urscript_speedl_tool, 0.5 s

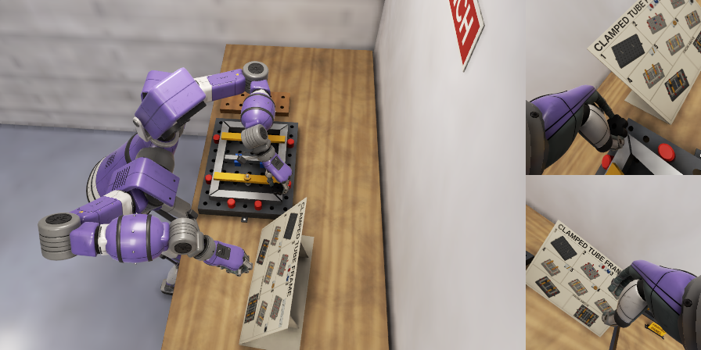R -115 1204 527, -1 100 0, 100 1 -10, 40, tips 15 19 124, 24 75 126, 7 75 126, -10 41 66. L 20 1374 897, 0 100 0, -81 0 58, 22, tips 15 -21 124, 15 -71 125, 6 -45 63, -10 -43 56. Base. Camera 1529, -2 82 57, 100 2 0

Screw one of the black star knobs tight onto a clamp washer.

speedl(in_tool([0.000, 0.000, 0.000, 0.00, 0.00, 0.00]), a=5) # right
rq_move(148) # right
set_thumb([0.000, 0.000, 0.000]) # right
set_index([0.000, 0.000, 0.000]) # right
set_middle([0.000, 0.000, 0.000]) # right
set_ring([0.000, 0.000, 0.000]) # right
speedl(in_tool([0.000, 0.000, 0.000, 0.00, 0.00, 0.00]), a=5) # left
rq_move(237) # left
set_thumb([0.000, 0.000, 0.000]) # left
set_index([0.000, 0.000, 0.000]) # left
set_middle([0.000, 0.000, 0.000]) # left
set_ring([0.000, 0.000, 0.000]) # left
set_base([-0.187, 0.132, -0.010])
